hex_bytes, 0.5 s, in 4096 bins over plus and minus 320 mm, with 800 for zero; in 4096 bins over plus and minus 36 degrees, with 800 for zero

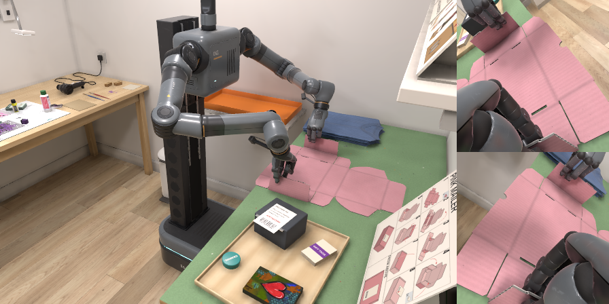R 188 684 1038, -8 99 -11, 61 14 78, 0, tips 16 34 122, 24 47 122, 6 49 124, -13 42 56. L 373 682 1350, 6 99 13, 38 -14 91, 0, tips 16 -33 122, 23 -46 123, 6 -48 123, -13 -42 57. Base. Camera 741, 0 49 87, 100 -1 0

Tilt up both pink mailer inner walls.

83989B837D7C827831FFF80080080080080080080080080080080080080A76583928B7F2841FFF800800800800800800800800800800800800800800800
